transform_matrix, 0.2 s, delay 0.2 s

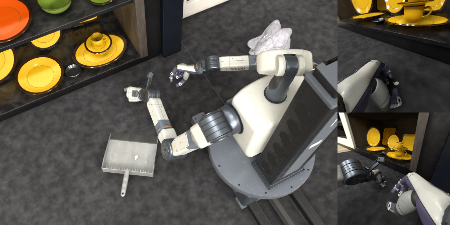R 528 138 127, -12 62 -78, 90 39 18, 12, tips 15 27 124, 15 66 125, 7 43 75, -10 40 66, -22 39 59. L 642 312 1, 41 -29 -86, -57 -82 0, 16, tips 17 -25 107, 17 -69 108, 6 -44 74, -10 -40 66, -21 -39 60. Base. Camera -389 662 1731, 42 -23 -88, -46 -89 1
right matrix: -0.412 0.904 -0.116 0.528 0.683 0.391 0.617 0.138 0.603 0.175 -0.778 0.127; gripper: 0.012; thumb: 0.015 0.027 0.124; index: 0.015 0.066 0.125; middle: 0.007 0.043 0.075; ring: -0.010 0.040 0.066; little: -0.022 0.039 0.059
left matrix: 0.709 -0.572 0.413 0.642 -0.494 -0.820 -0.289 0.312 0.504 0.001 -0.864 0.001; gripper: 0.016; thumb: 0.017 -0.025 0.107; index: 0.017 -0.069 0.108; middle: 0.006 -0.044 0.074; ring: -0.010 -0.040 0.066; little: -0.021 -0.039 0.060
base: 0.000 0.000 0.000

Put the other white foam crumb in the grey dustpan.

right matrix: -0.412 0.904 -0.116 0.528 0.683 0.391 0.618 0.138 0.604 0.175 -0.778 0.127; index: 0.016 0.066 0.125; ring: -0.011 0.040 0.066; little: -0.021 0.039 0.059
left matrix: 0.709 -0.571 0.414 0.644 -0.493 -0.821 -0.288 0.311 0.504 0.000 -0.864 -0.004; gripper: 0.010; thumb: 0.018 -0.030 0.106; index: 0.018 -0.064 0.108; middle: 0.006 -0.044 0.075; ring: -0.010 -0.040 0.065
